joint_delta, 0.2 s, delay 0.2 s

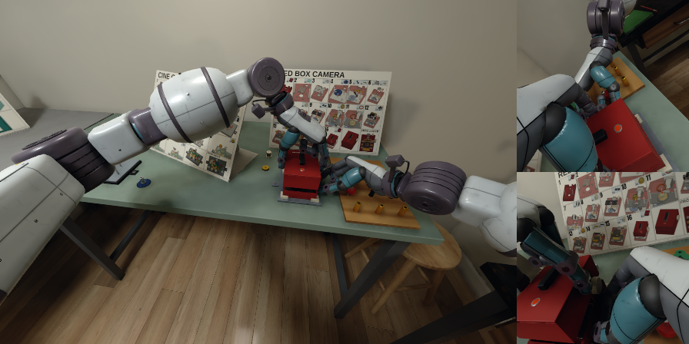R joints 105 66 -81 122 55 -29 91, 716 -114 31, 4 78 -63, 100 -5 0, 14, tips 19 35 153, 22 84 156, 9 54 93. L joints 114 32 -69 97 99 -72 -28, 722 -48 87, 0 -1 -100, 0 100 -1, 61, tips 21 -1 153, 21 -110 155, 9 -55 79. Torso joints 283. Base. Head 9 39. Camera 261 10 423, 77 12 -63, 15 -99 0

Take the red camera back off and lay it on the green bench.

R496496503503492502508508t514494501i500503500m500500500 L509499507499507490503485t502454495i504543494m500500500 B500500500 E500500
